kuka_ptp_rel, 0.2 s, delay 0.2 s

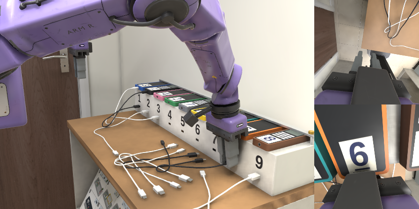R joints 116 39 39 94 -61 -59 59, 562 -258 42, 16 0 -99, 0 -100 0, 15. L joints 171 90 18 132 -45 -118 82, 362 333 173, 0 0 -100, 0 -100 0, 26. Torso joints 774. Base. Camera 74 -811 387, 45 85 -27, 88 -47 0

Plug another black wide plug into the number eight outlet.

R: PTP_REL {A1 1.35, A2 0.83, A3 -0.95, A4 2.54, A5 -1.20, A6 0.53, A7 1.40}
R: GRIP(0.0)
L: PTP_REL {A1 0.19, A2 0.85, A3 0.19, A4 0.31, A5 0.21, A6 -1.12, A7 0.74}
